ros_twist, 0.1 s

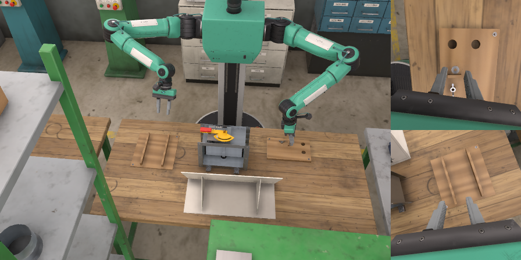R 535 -321 195, 47 -7 -88, -15 -99 0, 40. L 541 342 62, 4 24 -97, 98 -17 0, 34. Base. Camera 1870 55 1579, -66 -11 -75, -12 99 -4

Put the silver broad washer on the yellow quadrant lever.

right_twist: {linear: {x: 0.000, y: 0.000, z: 0.000}, angular: {x: 0.00, y: 0.00, z: 0.00}}
right_gripper: {position: 0.040}
left_twist: {linear: {x: 0.006, y: 0.015, z: -0.074}, angular: {x: 0.00, y: 0.01, z: -0.04}}
left_gripper: {position: 0.034}
cmd_vel: {linear: {x: 0.000, y: 0.000}, angular: {z: 0.00}}
